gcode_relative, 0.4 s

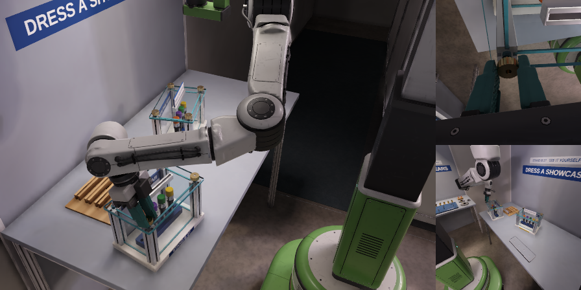R 452 465 193, -31 -1 -95, 3 -100 0, 25. Base. Camera 37 965 906, 32 -72 -61, -91 -42 1

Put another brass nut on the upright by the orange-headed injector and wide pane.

G91 G1 X-0.4 Y-0.2 Z-1.5 A0.0 B0.0 C0.0 S39.8
